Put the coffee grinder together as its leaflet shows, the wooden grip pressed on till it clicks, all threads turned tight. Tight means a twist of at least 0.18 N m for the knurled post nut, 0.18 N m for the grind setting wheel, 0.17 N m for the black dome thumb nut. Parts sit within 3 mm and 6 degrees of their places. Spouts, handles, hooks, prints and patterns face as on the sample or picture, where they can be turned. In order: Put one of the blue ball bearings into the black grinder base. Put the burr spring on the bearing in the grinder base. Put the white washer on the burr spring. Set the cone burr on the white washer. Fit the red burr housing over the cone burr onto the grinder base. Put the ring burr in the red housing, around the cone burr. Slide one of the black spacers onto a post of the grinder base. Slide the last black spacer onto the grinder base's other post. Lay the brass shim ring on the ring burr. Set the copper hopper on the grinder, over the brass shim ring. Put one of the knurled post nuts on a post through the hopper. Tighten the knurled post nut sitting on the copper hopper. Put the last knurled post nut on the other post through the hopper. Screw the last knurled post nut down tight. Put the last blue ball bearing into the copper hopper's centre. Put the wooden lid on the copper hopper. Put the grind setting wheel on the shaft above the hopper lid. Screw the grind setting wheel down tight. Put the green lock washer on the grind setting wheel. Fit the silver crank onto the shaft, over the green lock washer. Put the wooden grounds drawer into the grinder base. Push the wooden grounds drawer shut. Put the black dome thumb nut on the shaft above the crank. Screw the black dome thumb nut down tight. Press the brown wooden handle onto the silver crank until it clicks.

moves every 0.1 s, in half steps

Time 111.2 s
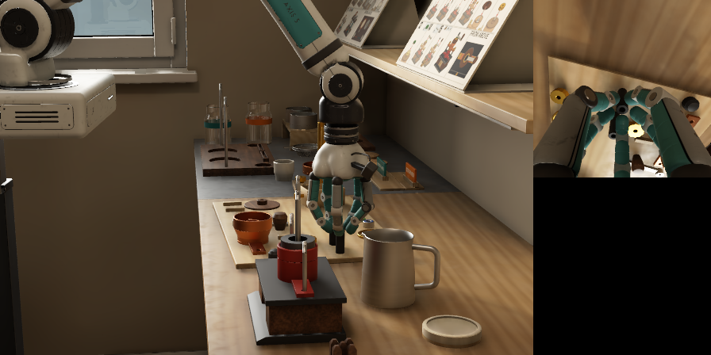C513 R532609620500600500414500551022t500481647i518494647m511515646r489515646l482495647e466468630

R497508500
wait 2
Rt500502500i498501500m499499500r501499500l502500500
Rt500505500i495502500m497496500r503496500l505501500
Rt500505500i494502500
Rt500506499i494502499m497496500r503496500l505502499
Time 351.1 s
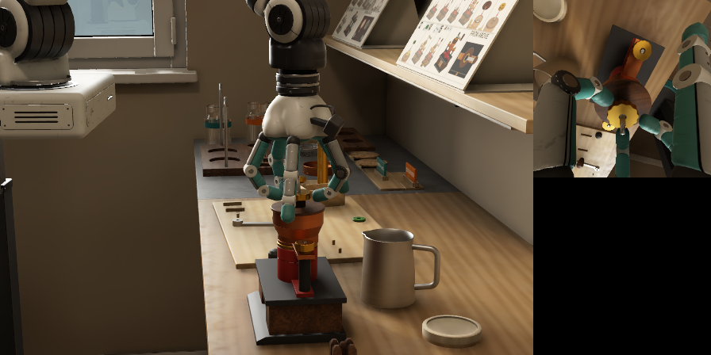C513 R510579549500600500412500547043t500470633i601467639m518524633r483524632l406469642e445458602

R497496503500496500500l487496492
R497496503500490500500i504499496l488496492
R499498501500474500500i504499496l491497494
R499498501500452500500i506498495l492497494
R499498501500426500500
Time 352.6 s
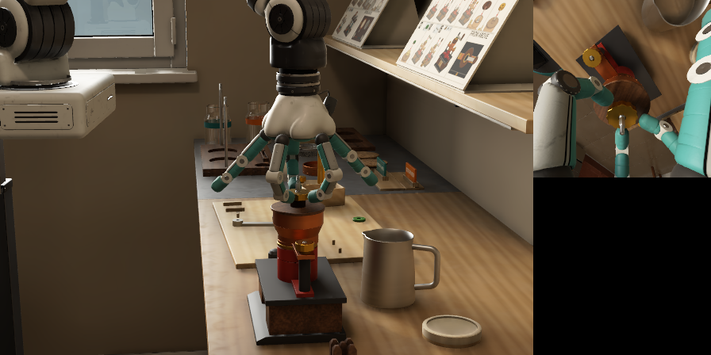C513 R510578549500600501520501402043t500470633i613463629m518524633r483524632l388464630e445458602

R497498500500396500500
R497498503499396501500
R499498501499396501500
R499498501500396500500
R499498501500398500500
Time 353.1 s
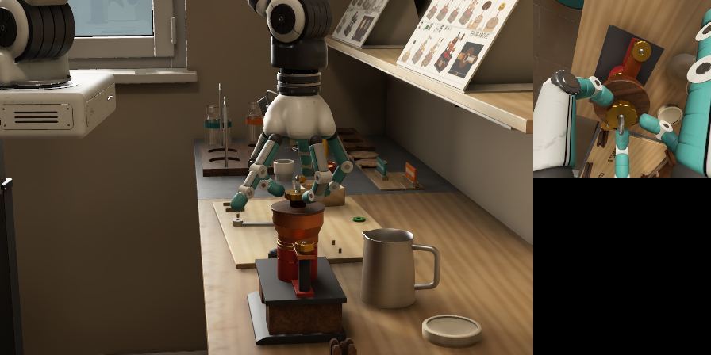C513 R510579549499600500593501463043t500470633i613463629m518524633r483524632l388464630e445459602

R499496501500398500500
R499498501500396500500
R497498500500396500500
R496498501500396500500
R497498503500396500500
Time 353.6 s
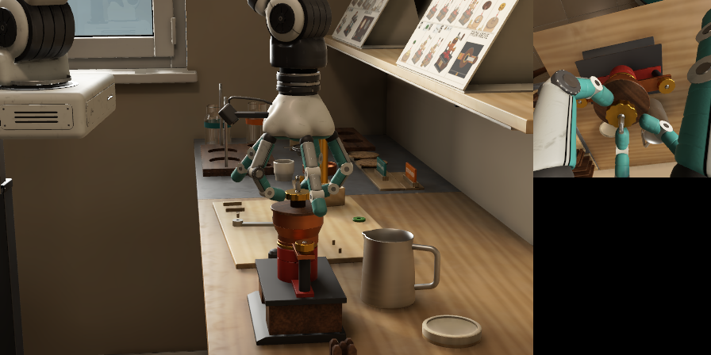C513 R510578549499600500582501558043t500470633i613463629m518524633r483524632l388464630e445458602

R499498501500396500500
R499498501500398500500
R499498501499398499500
R499498501499396499500
R497498500500396500500
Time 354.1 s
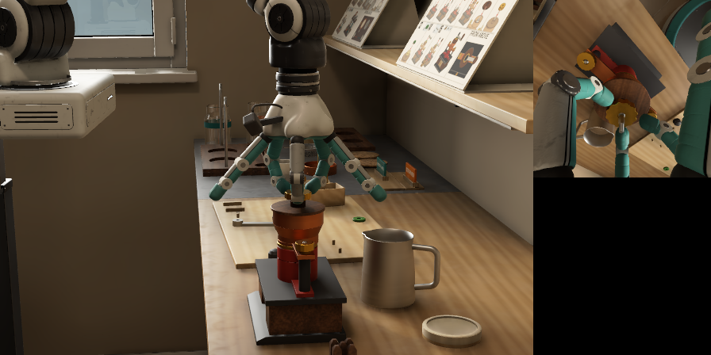C513 R510578549500600500496500600043t500470633i613463629m518524633r483524632l388464630e444458602

R497498500500398500500
R499498501500412500500
R497498503500432500500t500502499m499499499l499500499
R497498503500456500500t500505499m497496499r502497500
R497498500499478499500t500506500m496496500r503496500
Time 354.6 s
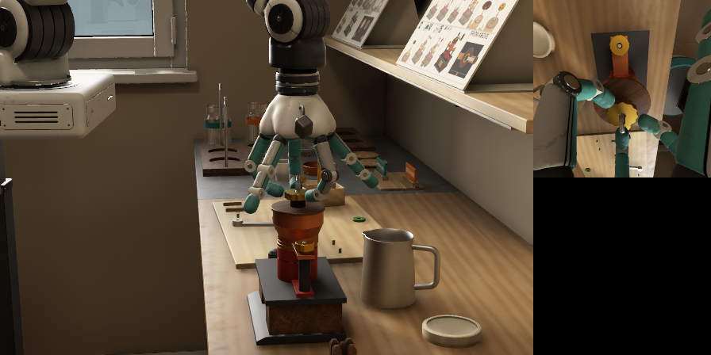C513 R510578549500600500437500577039t500473632i613463629m516522632r484522632l389464631e444458602

R497498500499492499500t500505500m497496500
R499500501500498500500t500499500m497496500r503496500
R499500501500502500500m500500499r503496500
R499500501500506500500t500503498m499498498r501499499
R499500501500522500500t500507496i496501503m497496497r502498497l501500501
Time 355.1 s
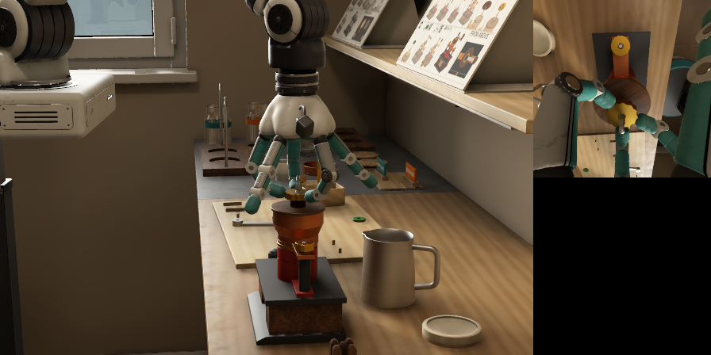C513 R510579549500600500438500579034t500474632i613463629m515520632r486519633l389464631e444458602

R499500501500542500500t500508496i494502505m496494497r502496497l505501504
R499498501500566500500t500506497i494502505m497496497l507502506
R499498501500590500500t500506497i494502505m496495497l507502505
R499498501500602500500t500507497i494502505r502495497l506502505
R497498503500604500500t500508496i494502504m496494496r503495496l505502504
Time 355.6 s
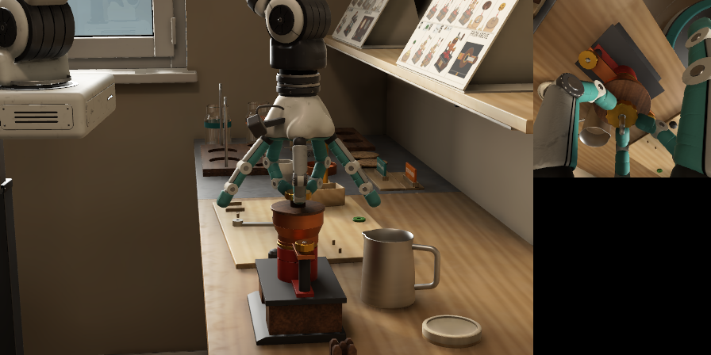C513 R510579549500600500510500599032t500475632i603466637m514520632r486519632l398467638e445458602

R497498503500604500500i494502504l506502504
R497498503500604500500i494502504l502501501
R497498503500604500500i493502504
R497498503500604500500i493502504l502501501
R497498503500606500500i494502503r503494497l504501503
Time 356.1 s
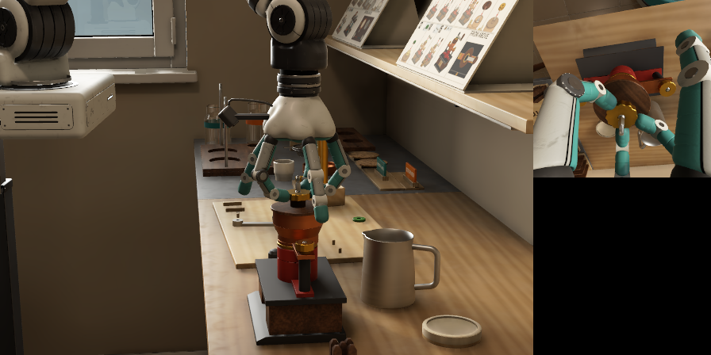C513 R510579549499600500589501546032t500476632i593470643m514519632r486519632l402469641e445459602

R497498503500606500500
R497498503499604499500i497501502l502500501
R497498503499604499500r503494496l497499498
R497498503501604499500
R497498503501604499500i499500500m497494497l499500499
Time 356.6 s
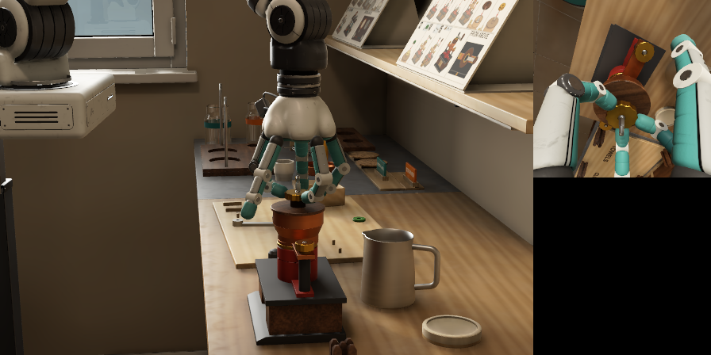C513 R510579549499600500586501450032t500476632i590471645m514520632r486520632l402468641e445459602

R497498503500604500500i500500499l499500499
R497498503500604500500l501500500
R497498503500606500500i500501500l503501501
R497498503500606500500
R497498503499604499500i499500500r503493496l505502502
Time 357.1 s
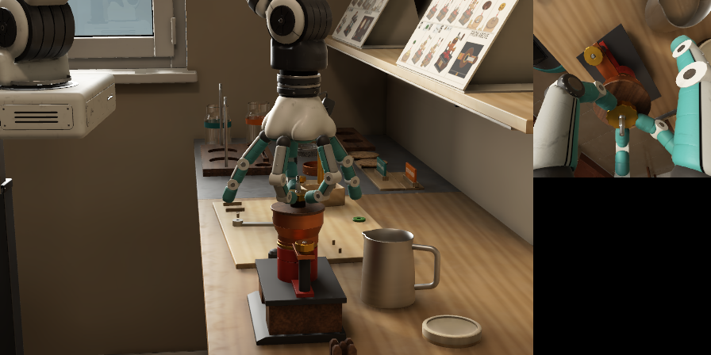C513 R510579549499600501504501400032t500476632i589472645m514520632r486520632l406469643e445459601

R497498503499604499500l505502503
R498498504501604499500
R498498504501604499500
R497498503500604500500
R497498503500606500500
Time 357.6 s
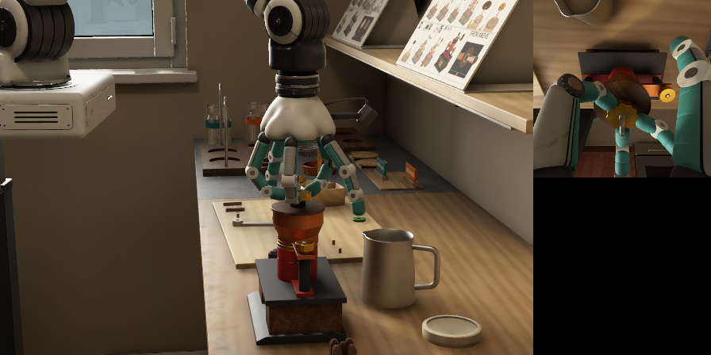C513 R510579549500600501419500442032t500476632i588471645m515520632r486520632l410471645e445459601

R500498503500606500500
R499498501500604500500
R499498501500604500500
R497498503500594500500
R497498503500576500500
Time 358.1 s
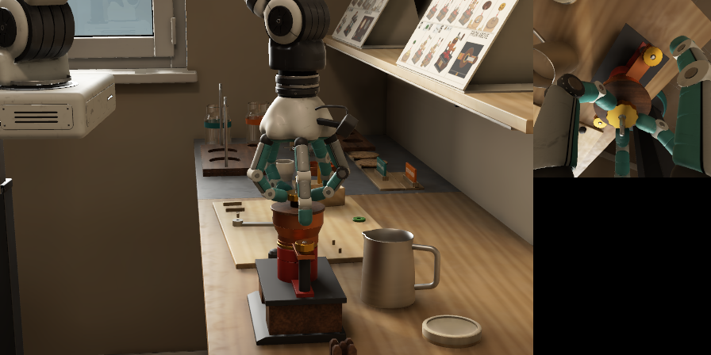C513 R510579549500600500405500532032t500476632i588471645m515519632r487519632l410471645e445459602

R499498501500550500500
R499498501499522499500
Rt500504497m496496497r501495497
R499498501500500500500
hold
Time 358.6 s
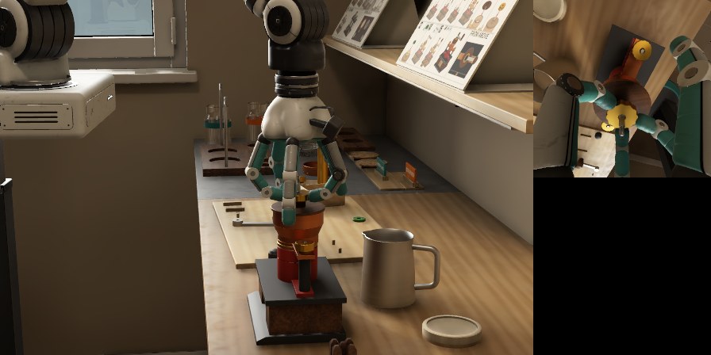C513 R510579549500600500411500546032t500475632i588471645m514520632r486519632l410471645e445458602

Rt500505498r501496498
Rt500503499m498498499r501498499
R500496503t500501500m500499500r500499500
Rt500499500m501500500r500501500
Rm500500499
Rt500499499m500501499r499501499
Rt500499499
Rt500496500i503499499m502503500r498502500l497499499
Rt500497500
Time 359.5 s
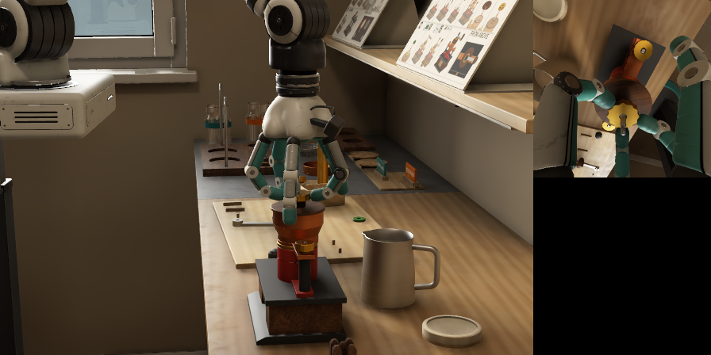C513 R511579549500600500411500546038t500472632i589471645m516522632r485521631l409471645e445458602

Rl498499499
Ri511497494r499501500l491497494
Ri513496492l490497493
R497498500500496500500i513496492r499501501l489496492
R497496500500484500500i511496492l488496491
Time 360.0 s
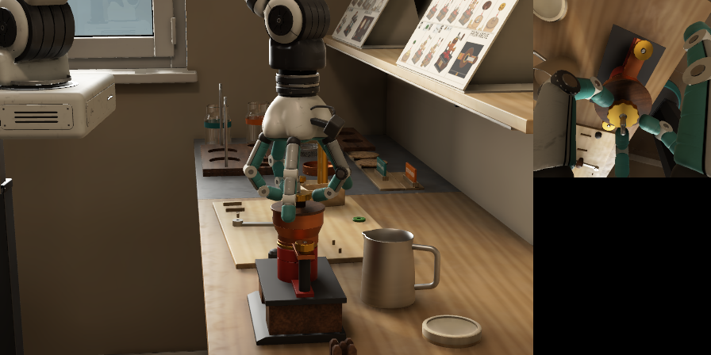C513 R510579549500600500411500545042t500471632i603467637m518524633r483523632l398467638e445458602

R499496501500464500500i509497493l490497492
R497498503500442500500i506498495l493498494
R497500503500418500500
R497498500500402500500l498499498
R497498500499396499500i501500499
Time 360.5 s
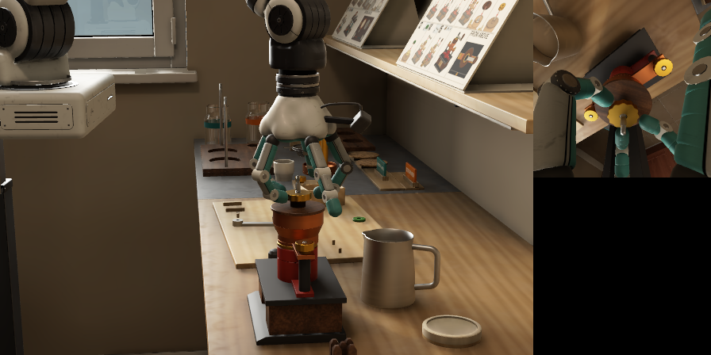C513 R510579549500600501401500484043t500471632i612463630m518524633r483523633l388464630e445458602

R499498501499396499500
R499498501500396500500
R499498501500396500500
R497498500500398500500i502499498
R497496500500398500500
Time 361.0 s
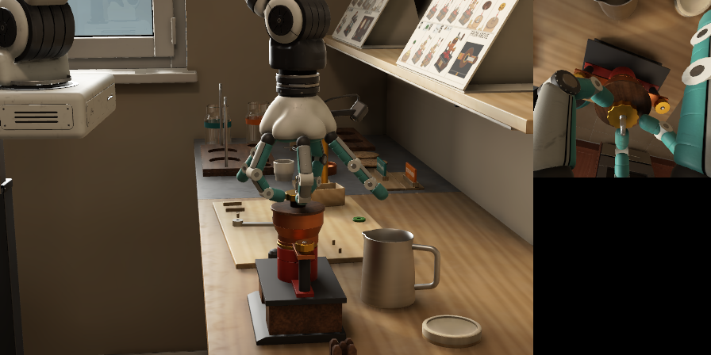C513 R510579549500600501459501409043t500471632i611464631m518524633r483523633l388463629e445458602

R499498501500396500500
R499498501500396500500
R499498501500396500500
R499498501499396499500
R499498501499396499500
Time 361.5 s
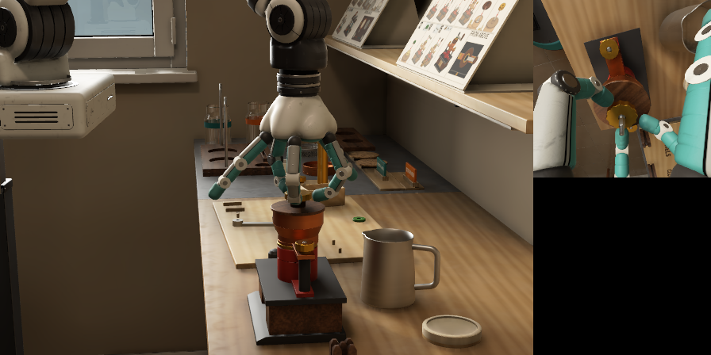C513 R510579549500600501555501416043t500471632i613463629m518524633r483523633l388463629e445459602

R497498503499396501500
R497498503499398501500
R499498501500398500500
R497498500500396500500
R497498500500396500500
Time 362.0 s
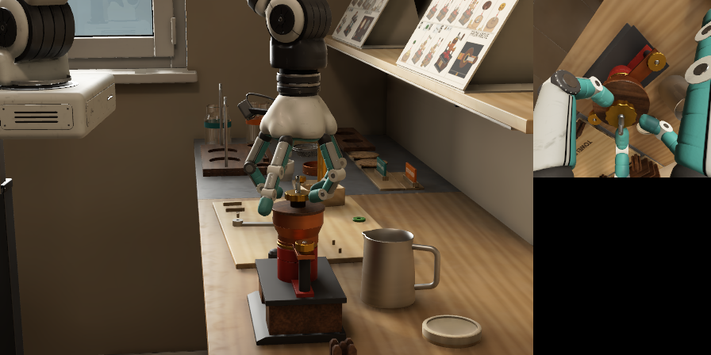C513 R510579549500600500600500500043t500471632i613463629m518524633r483523633l388463629e445458602

R499498501500396500500
R499498501500396500500
R499498501500396500500
R499498501500398500500
R499498501499398499500
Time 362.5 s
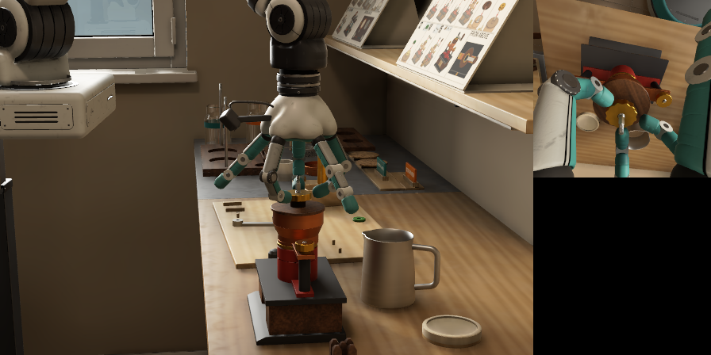C513 R510579549500600500555500584043t500471632i613463629m518524633r483523633l388463629e445459602

R497498503499396499500
R496496501499396501500
R497496500499396501500
R499498501500402500500
R499498501500420500500
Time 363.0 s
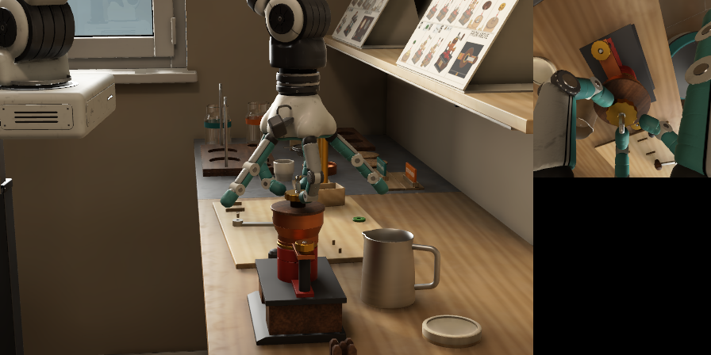C513 R510579549500600500461500592043t500471632i613463629m518524633r483523633l388463629e445458602

R499498501500442500500t500502501m499498500r501498500
R499500501500466500500t500505501m497496500r503496500
R497500500500484500500t500505500r503496500
Rt500502500m497496500r503496500
Rt500499500m499500500r503496500
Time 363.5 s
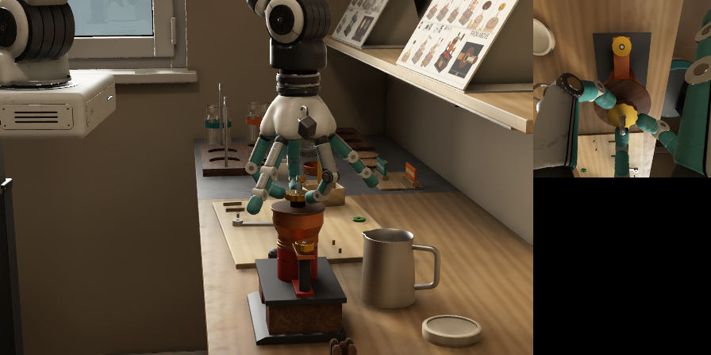C513 R510579549500600500435500576035t500474633i613463629m515521633r485520633l388463629e445458602

R497500503500504497500t500503498i499500501m499498498r502498498l500500501
R499500501500510497500t500507496i497501503m497496497r503497497l505502504
R497500500500530500500i493503506r502497497l506502505
R499500501500552500500i492503507l508503507
R499498501500576500500t500506497m497496498r502495497l505502504
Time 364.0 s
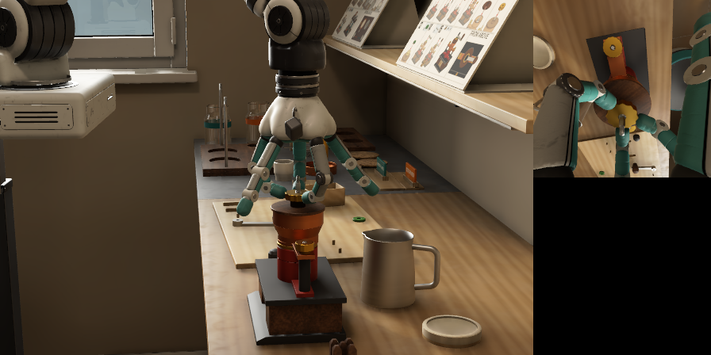C513 R510579549500600500454501589033t500475632i607465634m515520632r487519632l396466637e445458602

R499498501500596500500t500507496i494502505m496495497r503495497l503501502
R499498501500604500500t500508495i494502505m496494496r503494496
R497498503500604500500
R497498503500604500500l499499499
R497498503500604500500
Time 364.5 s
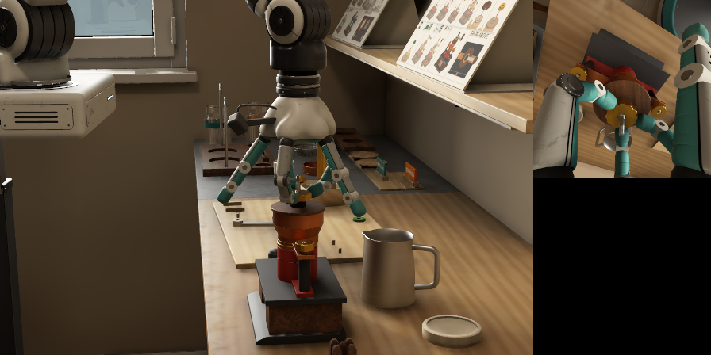C513 R510579549500600499546501589032t500475632i600468640m515519632r486519632l403469642e445458602

R499498501500604500500
R497498503501604499500
R497498503501604499500
R497498503500606500500
R497498503500606500500
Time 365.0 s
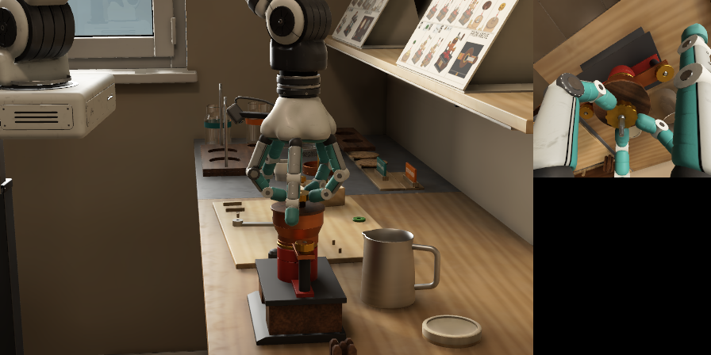C513 R510579549499600500600501509032t500476632i600468640m514519632r486519632l404468642e445459602

R497496503500604500500
R497496503500604500500
R497498503500604500500
R497498503500604500500
R497496503500604500500
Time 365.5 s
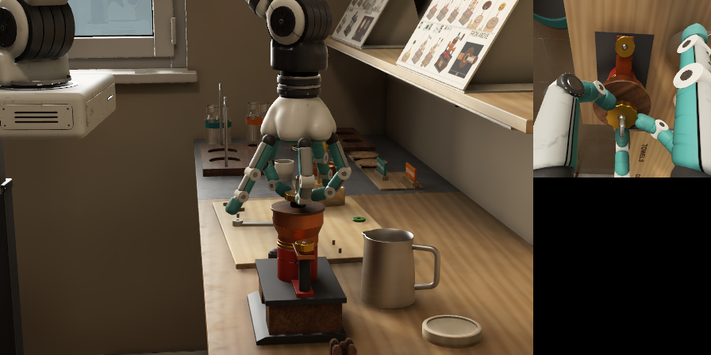C513 R510579549499600500562501421032t500476632i600468640m514520632r486519632l404468642e445459601

R497496503500606500500
R497498503499606499500
R498498504499604499500
R498496504501604499500
R498496504501604499500r503492496
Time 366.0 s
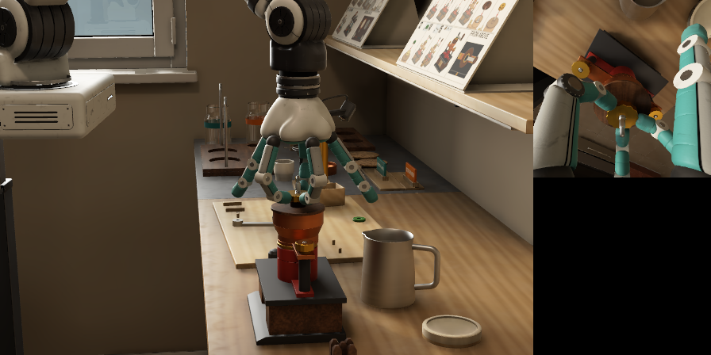C513 R510579549500600501467501406032t500476632i600468640m515520632r486520632l404468642e445459601

R497496503500604500500
R497496503500604500500
R500498503500604500500
R500498503499606499500
R499496501499606499500
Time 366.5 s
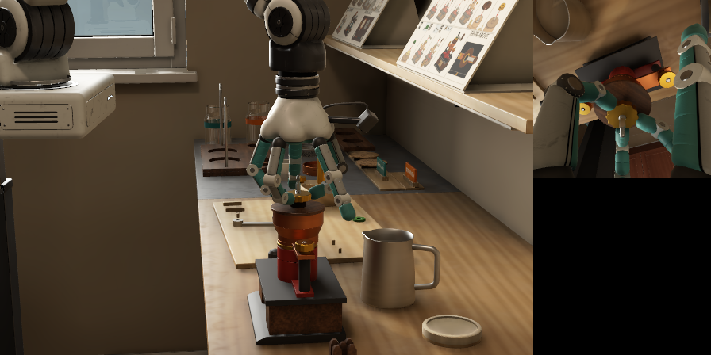C513 R510579549500600500403500477032t500476632i600468640m515520632r486519632l404468642e445459601

R499496501500602500500
R499496501500586500500
R499496501500566500500
R499496501500538500500
R499496501500514500500
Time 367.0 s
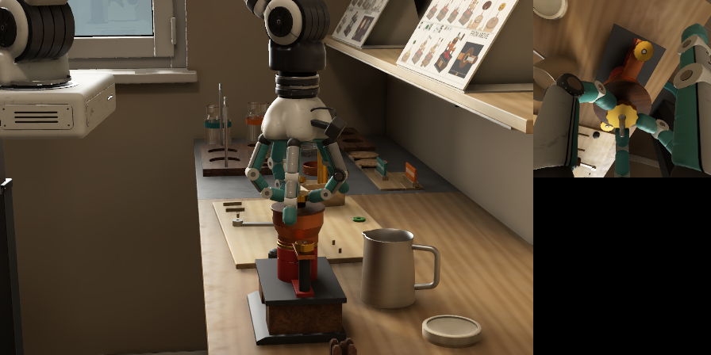C513 R510579549500600500411500545032t500476632i600468640m515519632r486519632l404468642e445459602

hold
hold
Rt500507496m495495497
hold
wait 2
Rt500504498m497497498r502495498l498500499
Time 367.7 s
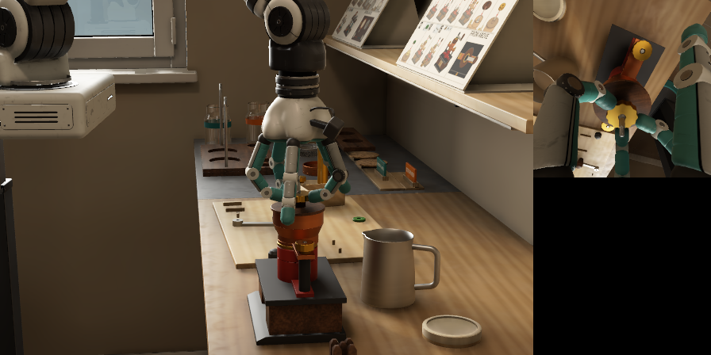C513 R510579549500600500411500546032t500476632i600468640m515520632r486519632l404468643e445459602

R499494501t500501500m500499500r500499500l499500500
Rt500499500m501500500r500501500
Rm500501499
Rt500499499m500501499r500500499l501500500
Rt500499499m500501499r499501499l501500501
Rt500496499i502499499m502503499r497503499l498499499
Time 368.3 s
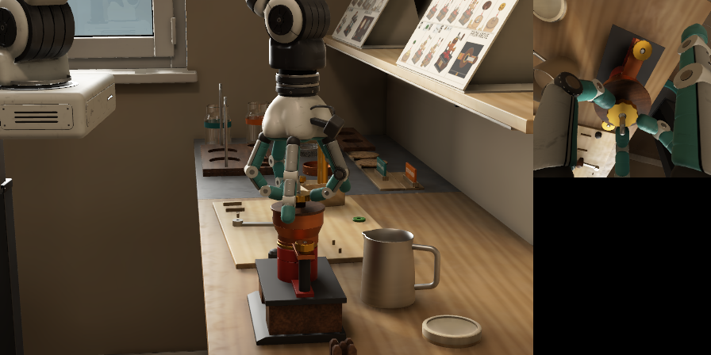C513 R510579549500600500411500546037t500473632i600468640m516522632r485521632l404469642e445458602

Rt500497500m502502500
Ri504499497l494498496
Ri508498494l490497493
Ri507498495
R497498503500496500500l495499496
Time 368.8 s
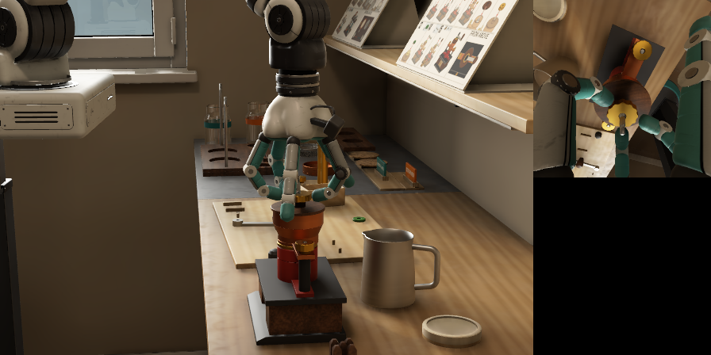C513 R510579549500600500411500546043t500470632i606466635m517523632r483523632l395466636e445458602

R497496503499486499500i504498496l496499497
R499496501499466499500i505498495l496499497
R499498501500444500500i505498495
R499498501500420500500i504499496l496499496
R499498501500404500500l496498496
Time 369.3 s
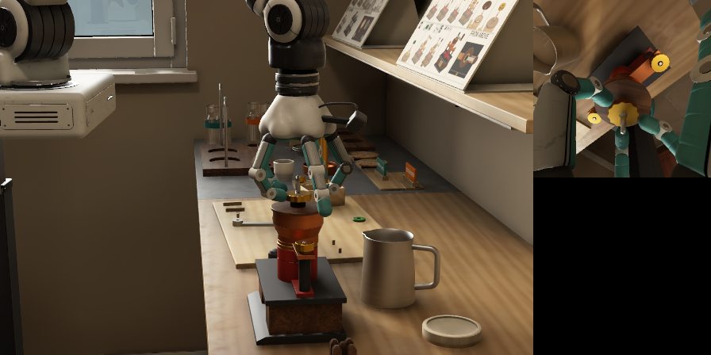C513 R510579549501600500400501496043t500470632i612464630m517523632r483524632l391465633e444458602

R497498500500398500500l496498496
R497498500500398500500l497499497
R497498500500398500500
R499498501500398500500
R499498501500398500500
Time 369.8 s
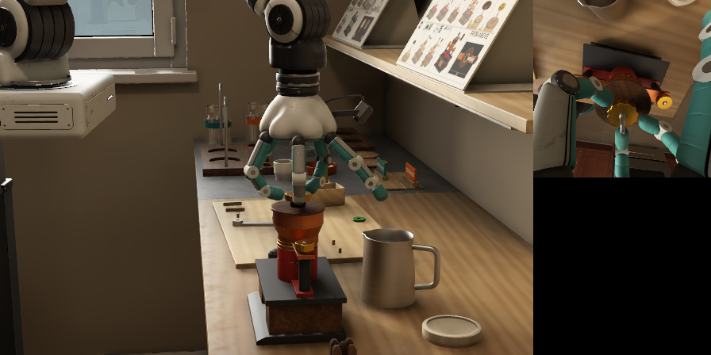C513 R510579549500600501448501415043t500470632i613464629m517523632r483524632l388463629e445458602

R499498501500398500500
R499498501499398499500
R499498501499400499500
R499498501500400500500
R497498500500398500500
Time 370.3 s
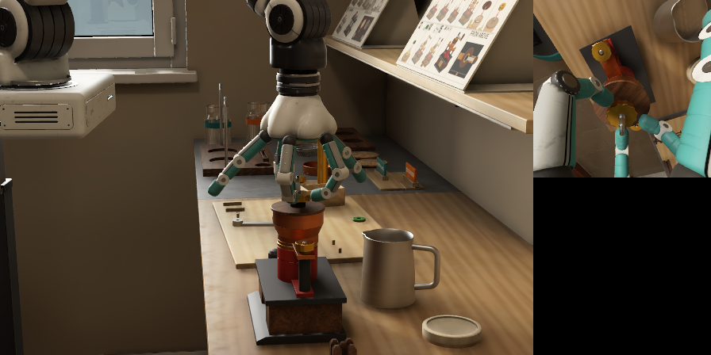C513 R511579549500600501541501409043t500470632i613464629m517523632r483524632l388463629e445458602

R497498500500398500500
R497498503499398501500
R499498501499398501500
R499496501500398500500
R499498501500398500500
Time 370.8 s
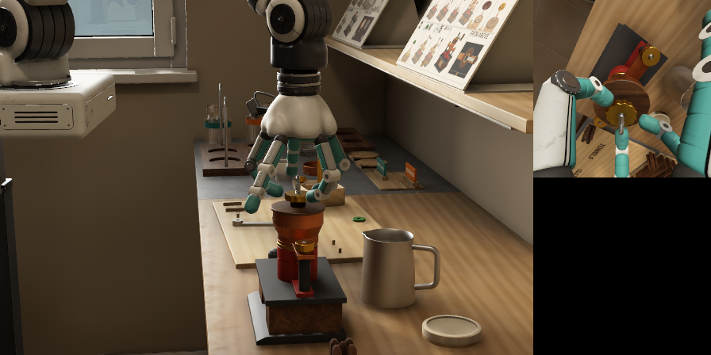C513 R510578549499600500599501483043t500470632i613464629m517523632r483524632l387463629e445458602

R499498501500398500500
R499498501500398500500
R499498501500398500500
R496498501500400500500
R496498501500400500500
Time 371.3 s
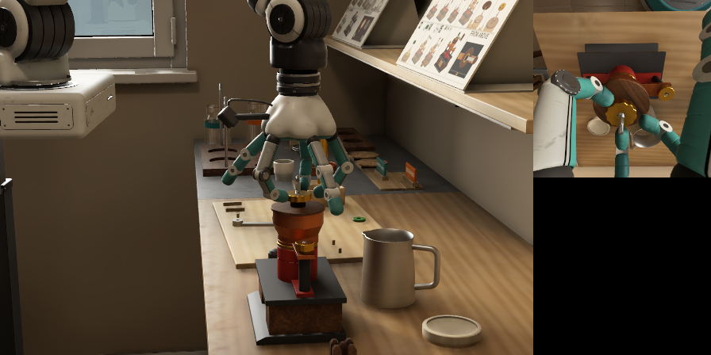C513 R510579549499600500570500572043t500470632i613464629m517523632r483524632l387463629e445458602

R499498501499398499500
R499498501499398499500
R499498501500398500500
R499498501500400500500
R499498501500416500500
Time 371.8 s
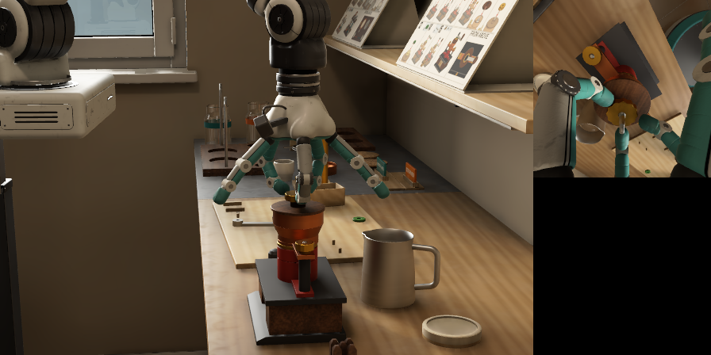C513 R510579549500600500482500598043t500470632i613464629m517523632r483524632l387463629e445458602

R497496500500436500500t500502500m499500500
R497498500499460499500t500506500m497497500r503497500
R499500501499482499500
R497500503500494500500t500505500m497496500r503497500
Rt500499500m497496500r502496500
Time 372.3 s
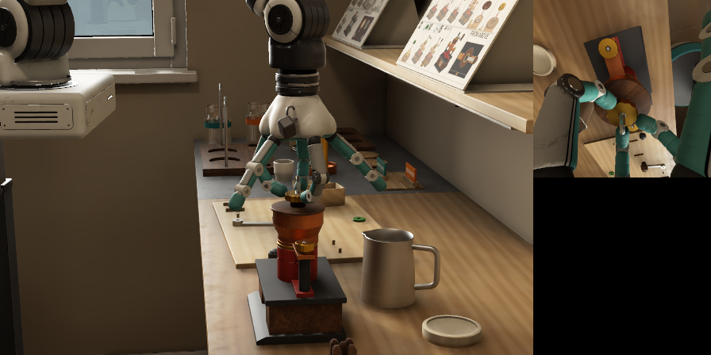C513 R510579549500600500457500590034t500475633i613464629m515520633r485521632l387463629e444458602

R497500503500502500500m501500500r502496500
R499500501500508500500t500501499m500499499r500499500
R499500501500526500500t500506497i498500502m498497498r501499498l503501503
R497500500500548500500t500508496i496501504m496496497r502498497l506502505
R497498500500572500500t500506497i494502505r502497498l506502505
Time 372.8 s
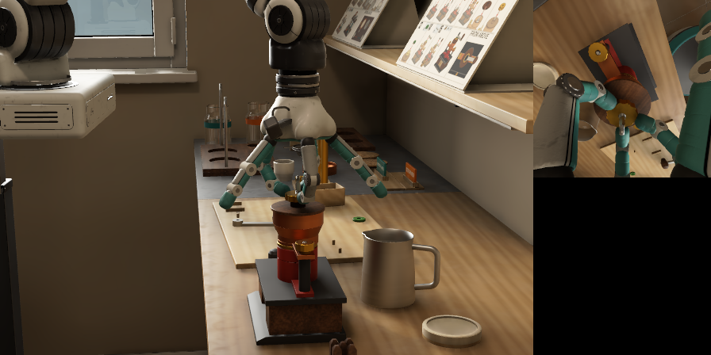C513 R510579549500600500482500598032t500476632i610464631m514520632r486520632l391465633e445458602

R499498501500592500500t500506496i494502505m497495497r503496497l506502505
R497498503500600500500t500507496i494502505m497494497r503495497l506502505
R497498503500600500500i494502505l506502504
R497498503500600500500i494502504l506502504
R497498503500602500500i494502504l506502504
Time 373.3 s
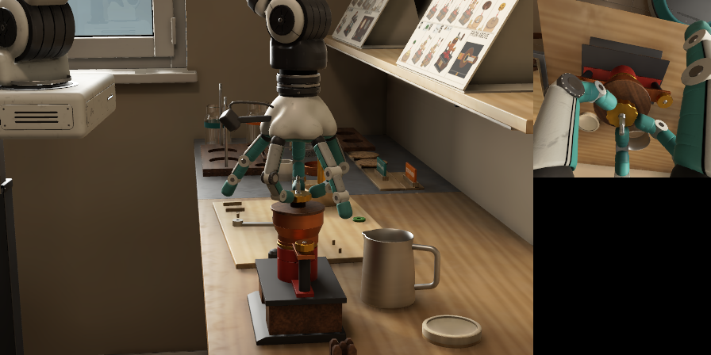C513 R510579549500600500570501572032t500476632i601467639m514519632r486519632l400468639e445458602

R497498503500602500500i494502504r504495497l507502504
R497498503500602500500i493502504l507502504
R497498503500602500500i493502504l507502504
R497498503500602500500
R497498503501602499500i495502502m496494496l504501502
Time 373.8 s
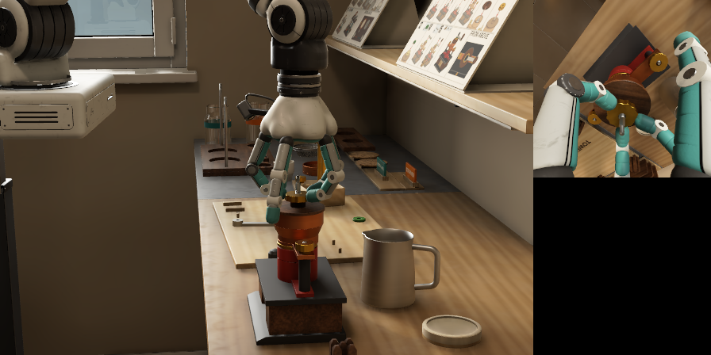C513 R510579549499600500598501482032t500476632i592470644m514520632r486520632l409470645e445459602

R497498503500600497500
R497498503500600500500
R498498504500602500500
R498498504500602500500
R499498501500602500500r502492496
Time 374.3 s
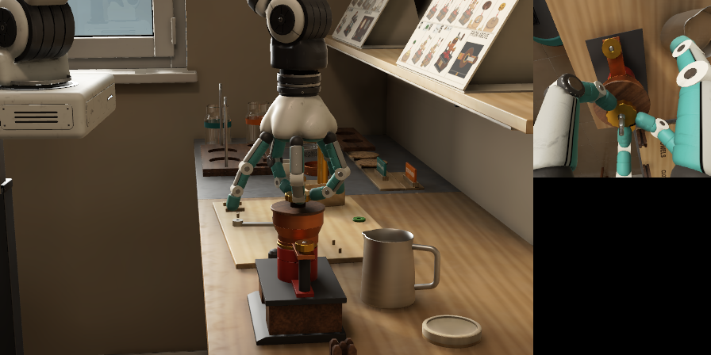C513 R511579549499600500542501409032t500477632i589471645m516518632r488522632l411471645e445459602

R497500500500602500500
R496500501500602500500
R497502503500604500500m493497497r501490495
R497504503500604500500
R497504503500602500500
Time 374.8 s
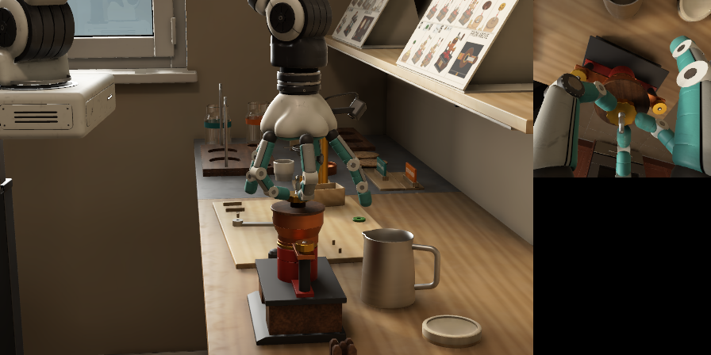C513 R511578549500600500449500414032t500476632i589471645m515518631r488522632l411471645e445459602

R497504503500600500500
R496506504500586500500t500506497r498489495
R496504504499566499500
R497504503500538500500
hold
